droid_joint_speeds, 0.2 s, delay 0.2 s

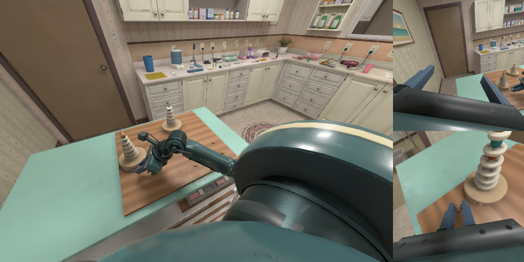R joints 14 29 -23 121 -134 70 -10, 459 -101 925, 49 56 -66, 75 -66 0, 17. L joints -3 58 69 136 -84 72 -14, 338 368 1315, 93 -35 -7, -35 -86 -38, 110. Torso joints 424. Base. Head -43 40. Camera 91 -58 1362, 56 -52 -64, -68 -73 0

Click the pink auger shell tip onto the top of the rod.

[0.06, 0.20, 0.41, -0.12, 0.17, -0.04, 0.12, 0.87, 0.00, 0.00, 0.00, 0.00, 0.00, 0.00, 0.00, 0.00, 0.000, 0.000, 0.000, 0.00, 0.00, 0.00]
